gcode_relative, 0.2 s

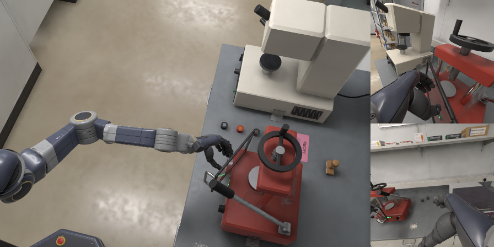R 390 -24 1341, 30 62 -73, 94 -32 11, 96, tips 15 -12 123, 21 106 124, 4 106 125, -13 107 122, -28 104 102. L 657 476 1126, 63 -31 -71, -44 -90 0, 41, tips 15 -18 124, 21 -74 125, 4 -74 126, -12 -75 122, -27 -77 110. Camera 608 5 2260, -9 45 -89, 97 22 2

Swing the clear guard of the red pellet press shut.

T2 G91 G1 X27.3 Y-13.0 Z0.4 A-0.1 B0.1 C0.8 S41.4
